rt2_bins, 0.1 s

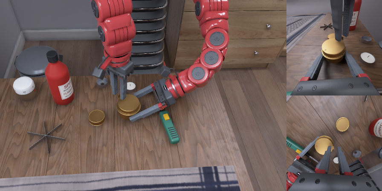R 647 -98 69, 0 0 -100, -66 -75 0, 20. L 670 -62 16, 15 -88 -45, -99 -17 0, 63. Camera 1193 -94 697, -64 8 -76, 8 100 4

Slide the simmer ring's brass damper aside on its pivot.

0 128 128 128 128 128 128 254 128 128 128 128 128 128 84
